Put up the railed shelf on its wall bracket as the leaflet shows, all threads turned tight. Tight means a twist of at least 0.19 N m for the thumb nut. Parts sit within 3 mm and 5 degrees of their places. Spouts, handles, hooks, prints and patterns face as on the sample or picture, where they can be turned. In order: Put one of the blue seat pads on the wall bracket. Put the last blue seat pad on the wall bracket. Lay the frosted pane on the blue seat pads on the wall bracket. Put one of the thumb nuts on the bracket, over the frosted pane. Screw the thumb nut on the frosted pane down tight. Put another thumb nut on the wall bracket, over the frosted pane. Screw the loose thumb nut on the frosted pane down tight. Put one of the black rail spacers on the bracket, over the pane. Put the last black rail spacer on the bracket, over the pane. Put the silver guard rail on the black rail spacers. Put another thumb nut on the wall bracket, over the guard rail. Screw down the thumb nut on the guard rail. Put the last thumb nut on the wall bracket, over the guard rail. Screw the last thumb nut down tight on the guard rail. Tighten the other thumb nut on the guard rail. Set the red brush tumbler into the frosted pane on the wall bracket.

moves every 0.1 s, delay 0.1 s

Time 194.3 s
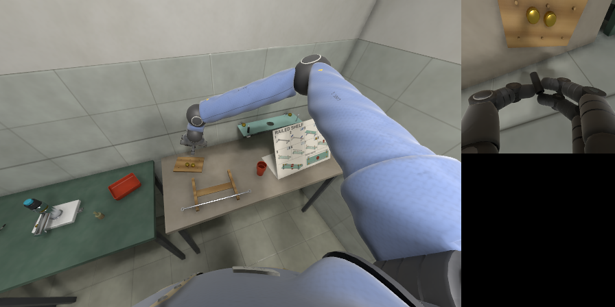C547 R443659421471577558405472490004t500485658i515514661m485509659e573545381

R545482520504489500500e568490485
R546483519504490500500e564492483
R547484518504490500500e563494480
R547485519505489500500e562496477
R548486519505490500500e559499475
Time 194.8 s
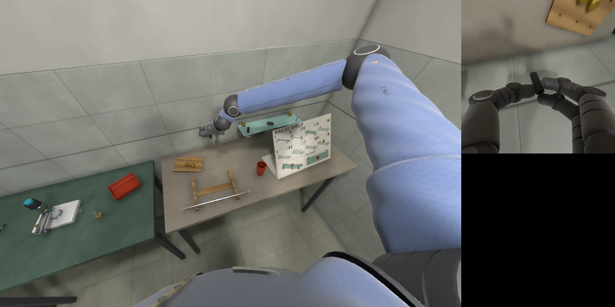C547 R468651433460573556408474470004t500485658i515514661m485509659e606540372

R548488518505490500500e556500473
R548488518505490500500i500496498e552500472
R549488517504490500500e549500471
R548488517504490500500e542500473
R548489517503490499500e537499474
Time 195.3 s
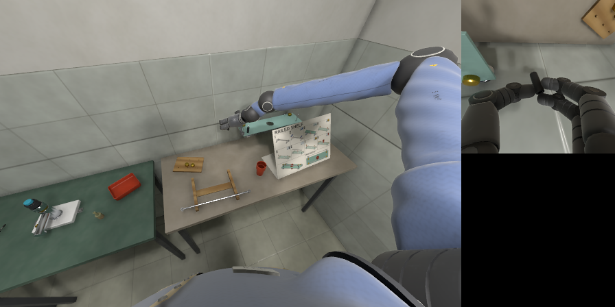C547 R492645443451568554415477452004t500485659i515513661m485509659e629539360

R549490516502490498500e533499475
R549489516501490498500e527497478
R550489516499490497500e522495481
R549490515498490496500e516492485
R549490515497489496500e509490490
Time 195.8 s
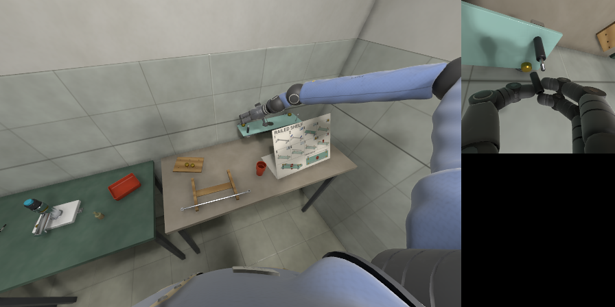C547 R519640453444569546425481436004t500485659i515513661m485509659e645537348

R549491515496489496500e506492493
R550491515496489496500e504499496
R550491515496488496500e502503499
R551492514496488497500e495498504
R550493513496488497500
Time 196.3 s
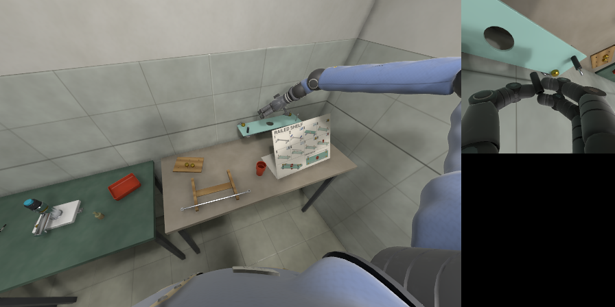C547 R550636462440575527441481421004t500485659i515513661m485509659e649533343

R550493513496488497500e484497514
R549494512496488497500e479500519
R551495511495488498500e475502523
R551495510495488498500e468501528
R550496509496489498500e461504532
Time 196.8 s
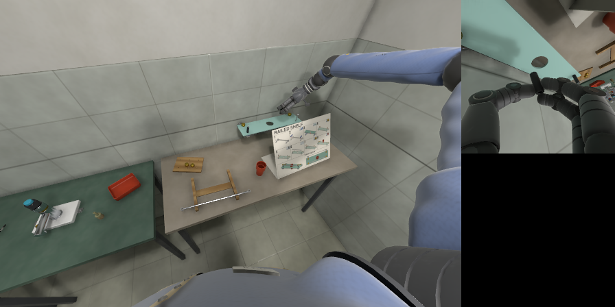C547 R578633469438578507460476412004t500485659i515513661m485509659e640531351

R548495508497491499500e457506532
R541496506498494499500e460509528
R533497503499496499500e468510522
R522498501499497499500e476510518
R513498499
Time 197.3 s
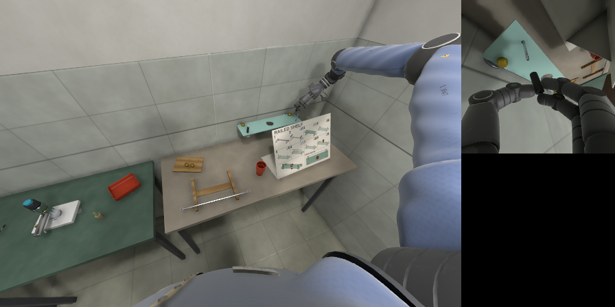C547 R602631473438578495472472408004t500485659i515513661m485509659e626532360

R505499498
hold
hold
hold
hold
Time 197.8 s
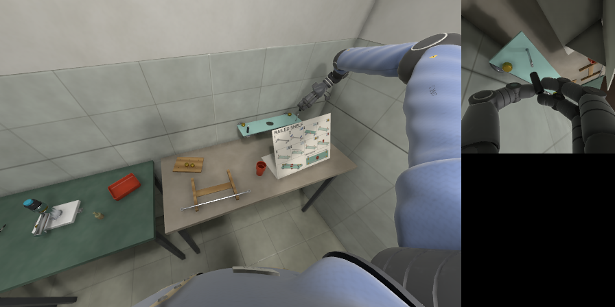C547 R604631473438579495473472408004t500485659i515513661m485509659e625532361

hold
R498499498
hold
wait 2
R499501497
R499505497
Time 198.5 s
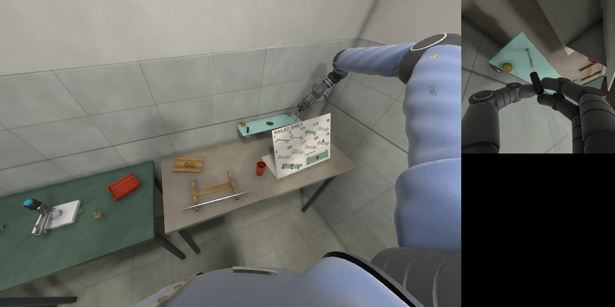C547 R604632473438579495473472408004t500485659i515513661m485509659e625532361

R499508497
R499509497
R499507497
R499505498
R499504498
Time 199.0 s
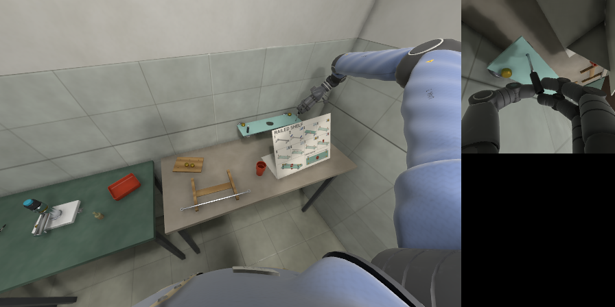C547 R604637472438579494473472408004t500485659i515513661m485509659e626535361

R499504498
hold
hold
hold
hold
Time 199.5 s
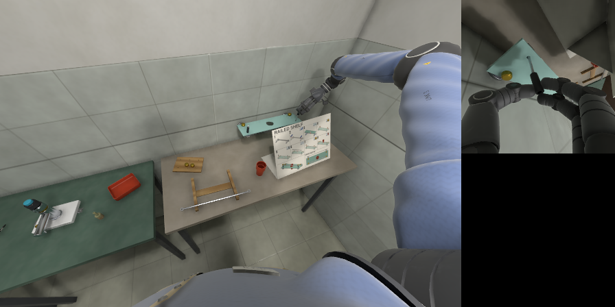C547 R604638472438579495473472408004t500485659i515513661m485509659e626536361

hold
hold
R499497498
hold
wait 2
R499502498
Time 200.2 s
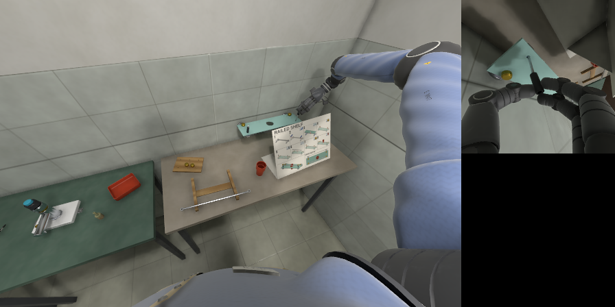C547 R604638472438579495473472408004t500485659i515513661m485509659e626536361

R499507498
R499514498
R499519498
R499521498
R500518498
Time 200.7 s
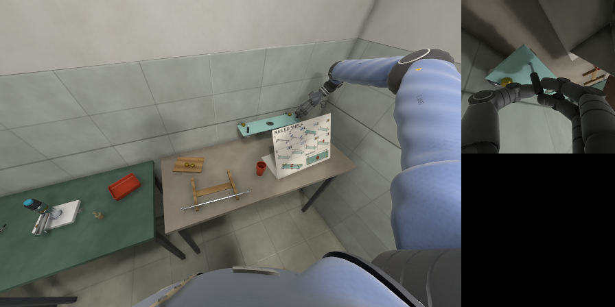C547 R604647473438579494473472408004t500484659i515513660m485509659e625541362

R500512498
R499506498
R499503497
hold
hold
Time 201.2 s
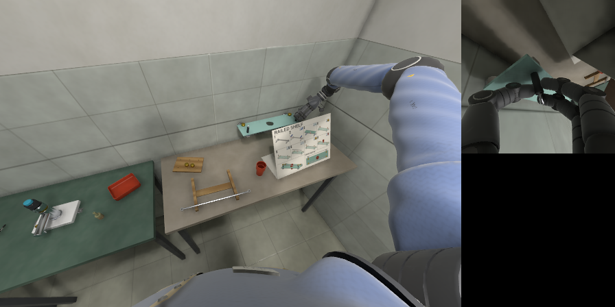C547 R604651473438579494473472408004t500484659i515513660m485509659e624544363

hold
Rt500501500i500498499
Rt500499500i500499500
Rt500498500i500502500m500502500
Rt500497500i500503500m500503500
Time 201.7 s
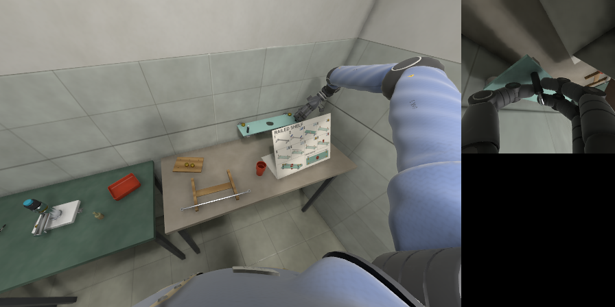C547 R604651473438579494473472408006t500483659i515513661m485509659e624544363

Rt500497499i500505499m500505500
Rt500492501i500508500m500511501
Rt500494500i500508500m500511501
Rt500496500m500509501
Rt500499499
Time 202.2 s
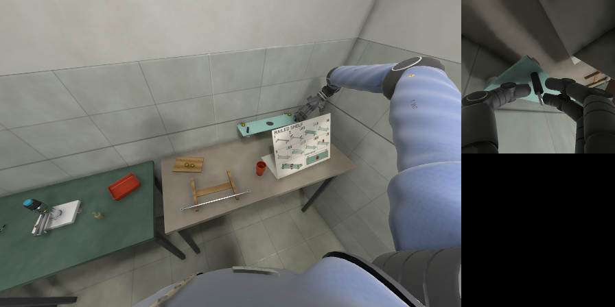C547 R604651473438579494473472408024t500475659i515522660m485521660e625544363

hold
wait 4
R500496498
R502493498
R506488499
R511481499
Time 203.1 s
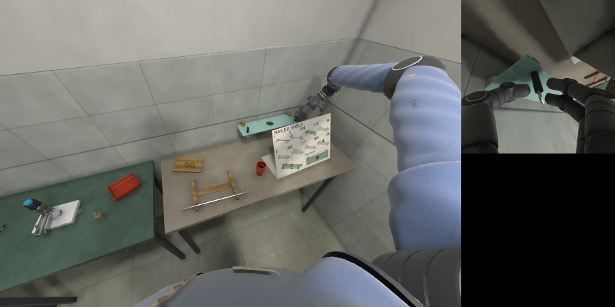C547 R605650473438579495473472408026t500475659i515524660m485523660e625543363

R513476499
R513474499
R510478499
R506485499
R503492498
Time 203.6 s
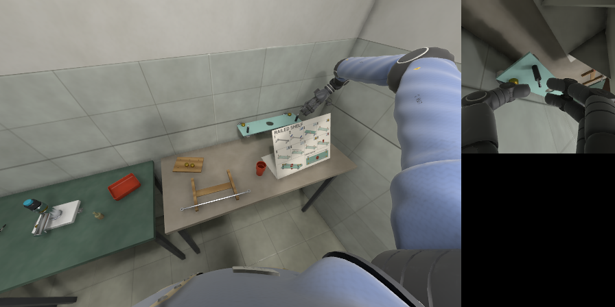C547 R611639473438579495473472408026t500475659i515524660m485523660e624539362

R501496498
hold
hold
hold
R494495498t500499500i500501500m500501500
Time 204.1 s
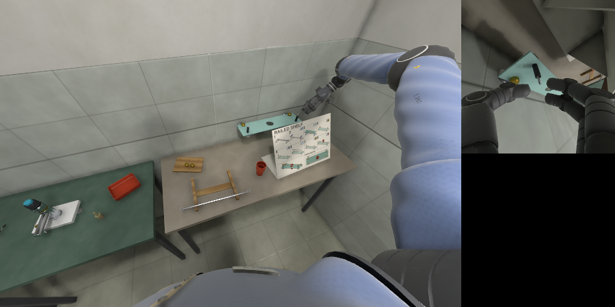C547 R612638474438579494473472408026t500475659i515524660m485523660e624538362

R488492500
R478490501
R468489501501500499500
R457490500504500497500
R451491496508501495500
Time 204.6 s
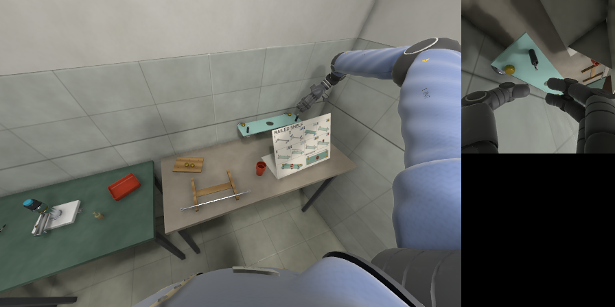C547 R601634475439579496472474408027t500474659i515524661m485524660e624534362

R451492491512501493500
R454492488514500492500
R454494486515500491500
R454496485516501491500
R455497481516501490500
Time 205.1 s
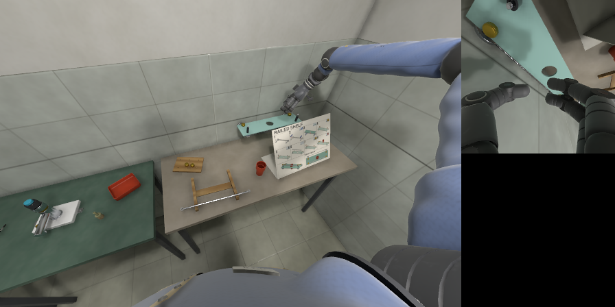C547 R576632470452586516470501405027t500474659i515524661m485524660e641527349

R457498478516500490500
R458499475516500490500
R460500473516500490500
R460501471516500490500e505507497
R461502470515500489500e500508502
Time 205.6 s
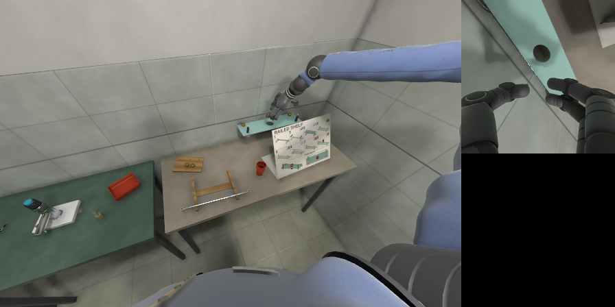C547 R554632458468585543473535410027t500474659i515524661m485524660e649525342

R463504468514501489500e493505508
R463504466514501489500e487499512
R463504463514500488500e479496518
R464505462514500488500e471496524
R464506459512500488500e461494530
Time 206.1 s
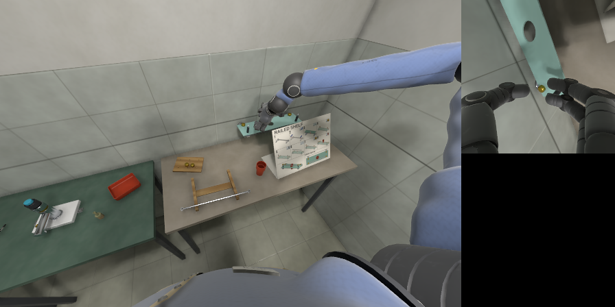C547 R535634440485574565483563424027t500474659i515524661m485524660e644525347

R465506458509500488500e454501534
R465507457504499489500e452509534
R466508456500499490500
R469507456495498491500
R469507456491498493500e448486522
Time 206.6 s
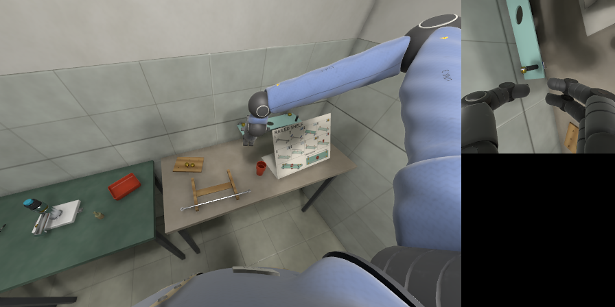C547 R517639417496569573498573431027t500474659i515524661m485524660e619524364

R471507455488498494500e451479516
R472508455486497494500e457482512
R473508454484496495500e467490508
R474509454483496495500e475499508
R475510454483496496500e479503507
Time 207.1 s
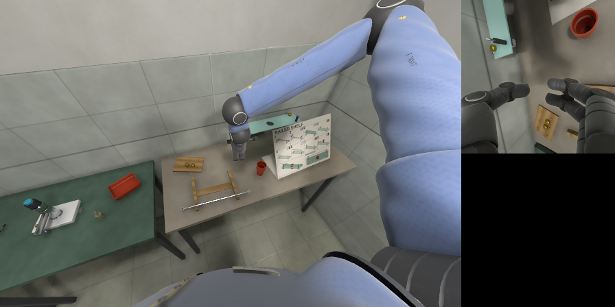C547 R502644390500585553511552415027t500474659i515524661m485524660e590515373

R475512454482496497500e482506506
R475512454482495498500e485508505
R475512454481495498500
R476514453481495498500
R477516454482495499500
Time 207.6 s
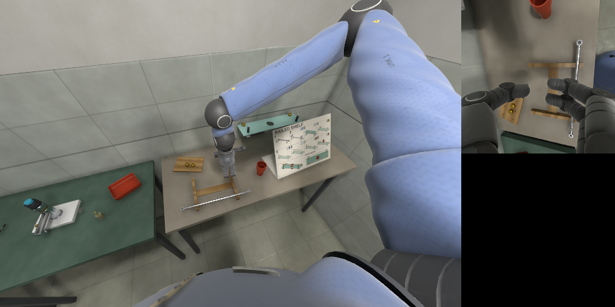C547 R490652364501597523522523405027t500474659i515524661m485524660e578519377

R478519456483495500500
R480521458485495500500e488525507
R483521464489497500500
R486521472493498500500
R491517482495499500500
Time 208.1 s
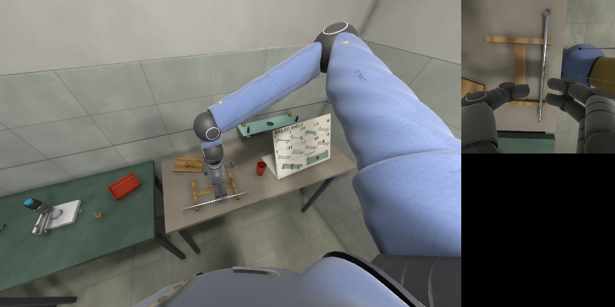C547 R481663344501600503529502404027t500474659i515524661m485524660e570529380

R496511490
R498506495
hold
hold
hold
hold
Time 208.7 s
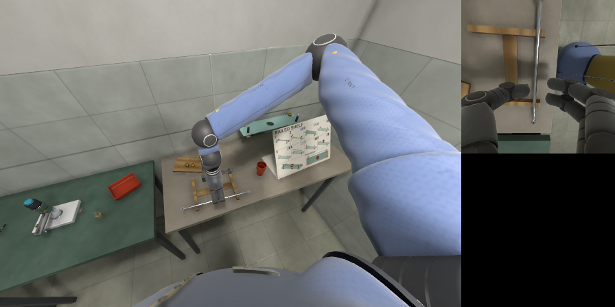C547 R479668340501600499529499404027t500474659i515524661m485524660e567536381

hold
R500500500
R500500501
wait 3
R499503499
R499509500
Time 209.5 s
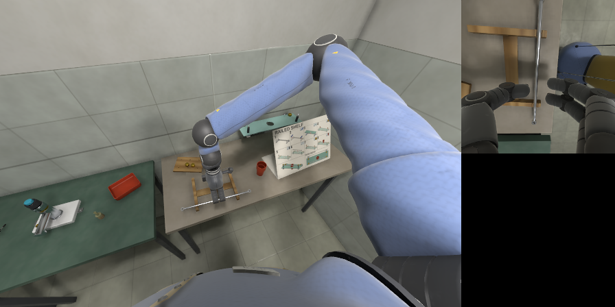C547 R479668341501600499529499404027t500474659i515524661m485524660e567536381

R500519500500499501500
R500527501e502522501
R500531500e499525501
R499531499e498527501
R500529499e501525501
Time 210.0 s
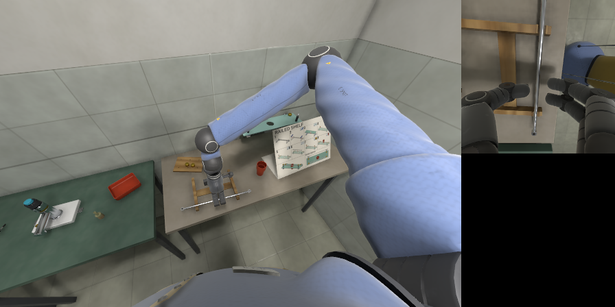C547 R479679342500600499530499405027t500474659i515524661m485524660e567544382

R500524499
R499518498
R499510498
R499503500
hold
